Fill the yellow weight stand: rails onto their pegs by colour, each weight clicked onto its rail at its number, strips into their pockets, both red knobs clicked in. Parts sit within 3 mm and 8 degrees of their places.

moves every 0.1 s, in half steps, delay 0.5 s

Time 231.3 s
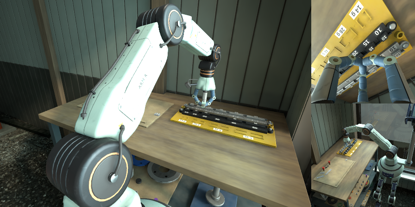C523 R557582444500600499530501595000t500491632i507502632m493503632e505496380

R459502525500566500500
R458500524500568500500
R459500523500566500500
R461500524502568499500
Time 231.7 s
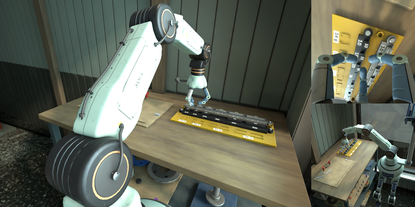C523 R548581450500600499573500569031t500476633i520511632m480512632e500496381

R459500525502568499500
R458500524500566500500
R458500524500566500500
R459500525500566500500
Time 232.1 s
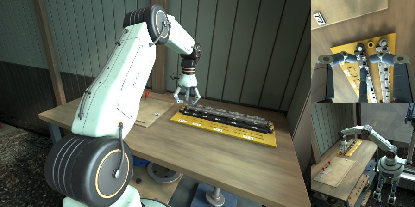C523 R538581455500600499597500525033t500475633i521512632m479512632e496496383

R459500525500566500500
R459502523500568500500
R459502523500568500500
R461502521500562500500
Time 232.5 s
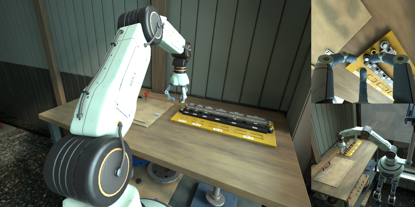C523 R529581460500600500596500473033t500475633i521512632m479512632e491497385

R467504519500552500500
R476508515502540499500
R484512509502526499500
R491510504500514500500
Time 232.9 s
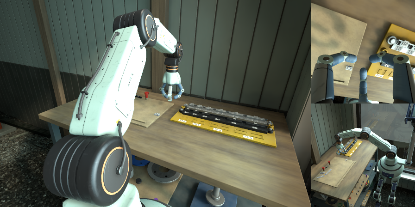C523 R521581465500600500575500434033t500475633i521512632m479512632e487498388

hold
R500500500
hold
hold
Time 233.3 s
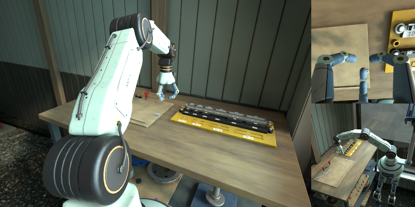C523 R513583469501600500542500409033t500475633i521512632m479512632e484500390

B507500500
B520500500
B535500500
B547500500
B555500500
B558500500
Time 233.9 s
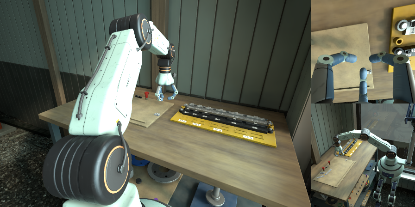C523 R513584469500600500538500408033t500475633i521512632m479512632e484501390

B559500499
B557500499
B550500500
B539500500
